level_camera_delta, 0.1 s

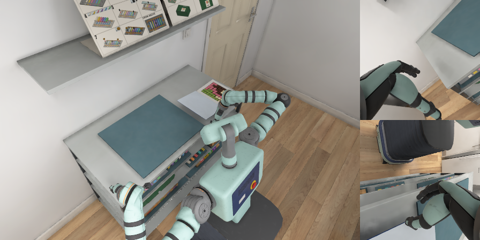R 253 1063 991, -22 82 52, -36 43 -83, 44, tips 13 11 104, 18 68 105, 3 67 105. L -213 938 406, 0 100 0, 79 0 -61, 81, tips 13 10 103, 18 -89 104, 3 -90 105. Base. Camera 1134, 2 74 67, 100 -3 0

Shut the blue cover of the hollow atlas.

R496503504500499500499t500499500i500500500m500500500 L500500500500500500500 B500500500
